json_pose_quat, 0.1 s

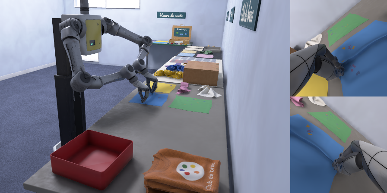R 554 -110 27, 3 0 -100, 100 4 3, 0, tips 19 51 133, 28 54 136, 6 43 131, -11 51 132. L 547 122 27, 3 0 -100, -100 -3 -3, 0, tips 17 -44 135, 25 -51 135, 8 -54 136, -11 -52 132. Base. Camera 1018 -1572 586, -28 90 -33, 95 31 3
{"right": {"position": [0.554, -0.110, 0.027], "rotation": [0.010, 0.694, 0.720, 0.008], "gripper": 0.000, "thumb": [0.019, 0.051, 0.133], "index": [0.028, 0.054, 0.136], "middle": [0.006, 0.043, 0.131], "ring": [-0.011, 0.051, 0.132]}, "left": {"position": [0.547, 0.122, 0.027], "rotation": [0.010, -0.719, 0.695, -0.009], "gripper": 0.000, "thumb": [0.017, -0.044, 0.135], "index": [0.025, -0.051, 0.135], "middle": [0.008, -0.054, 0.136], "ring": [-0.011, -0.052, 0.132]}, "base": [0.000, 0.000, 0.000]}

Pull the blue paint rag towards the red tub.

{"right": {"position": [0.554, -0.109, 0.036], "thumb": [0.020, 0.062, 0.126], "index": [0.022, 0.045, 0.131], "middle": [0.006, 0.048, 0.133], "ring": [-0.011, 0.053, 0.132]}, "left": {"position": [0.546, 0.122, 0.037], "thumb": [0.021, -0.078, 0.118], "index": [0.020, -0.035, 0.127], "middle": [0.006, -0.042, 0.130]}}
